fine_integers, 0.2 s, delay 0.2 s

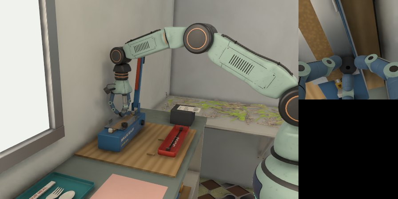R 633 -107 107, 1 -2 -100, 70 -71 2, 22, tips 0 -19 146, 16 10 146, -16 9 146. Base. Camera 171 836 456, 32 -91 -27, -94 -34 3
63258,-10682,10747,28912,11797,31,2162,0,-1912,14611,1596,964,14614,-1637,899,14633,0,0,0

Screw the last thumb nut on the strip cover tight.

63253,-10692,10754,21068,23083,-76,2503,0,-1999,14582,1721,950,14594,-1697,1040,14608,0,16,-1
